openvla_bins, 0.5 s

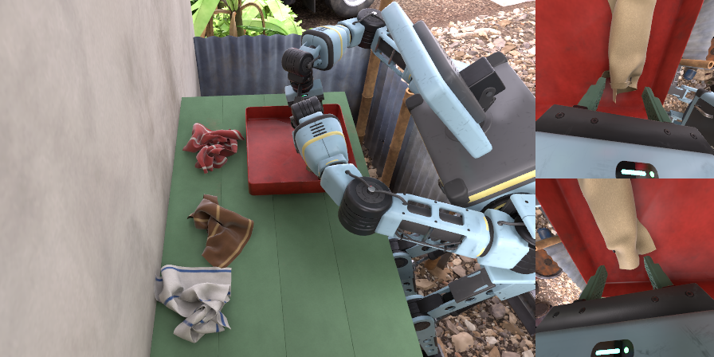R 134 -196 1408, 23 66 71, -97 19 14, 65. L 150 -65 1287, 24 48 85, 97 -21 -15, 65. Base. Camera 974, 0 -68 -73

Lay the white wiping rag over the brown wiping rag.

116 97 87 126 105 149 140 117 115 72 126 105 149 139 128 128 128
